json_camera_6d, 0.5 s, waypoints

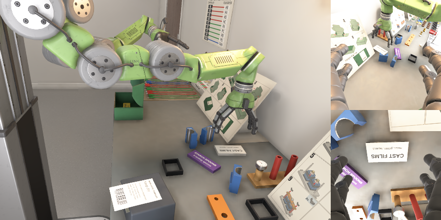R 255 68 856, -8 91 41, 99 4 10, 121, tips 18 -69 146, 18 69 146, -18 69 147, -18 -69 147. L 38 -269 1023, 55 64 -54, -75 9 -66, 120, tips 18 68 147, 18 -68 147, -18 -68 147, -18 68 147. Base. Camera 1353, 7 -91 -41
{"right": {"position": [0.255, 0.068, 0.856], "rotation": [-0.079, -0.418, 0.905, 0.994, 0.037, 0.104], "gripper": 0.121, "thumb": [0.018, -0.069, 0.146], "index": [0.018, 0.069, 0.146], "middle": [-0.018, 0.069, 0.147], "ring": [-0.018, -0.069, 0.147]}, "left": {"position": [0.038, -0.269, 1.023], "rotation": [0.370, -0.766, -0.526, -0.750, 0.088, -0.656], "gripper": 0.120, "thumb": [0.018, 0.068, 0.147], "index": [0.018, -0.068, 0.147], "middle": [-0.018, -0.068, 0.147], "ring": [-0.018, 0.068, 0.147]}, "base": [0.000, 0.000, 0.000]}

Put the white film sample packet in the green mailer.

{"right": {"position": [0.251, 0.148, 0.894], "rotation": [-0.088, -0.420, 0.903, 0.994, 0.024, 0.108], "gripper": 0.122, "thumb": [0.018, -0.069, 0.146], "index": [0.018, 0.069, 0.146], "middle": [-0.018, 0.069, 0.147], "ring": [-0.018, -0.069, 0.147]}, "left": {"position": [0.039, -0.268, 1.022], "rotation": [0.371, -0.765, -0.527, -0.750, 0.088, -0.655], "gripper": 0.121, "thumb": [0.018, 0.069, 0.147], "index": [0.018, -0.068, 0.147], "middle": [-0.018, -0.068, 0.147], "ring": [-0.018, 0.068, 0.147]}, "base": [0.000, 0.000, 0.000]}
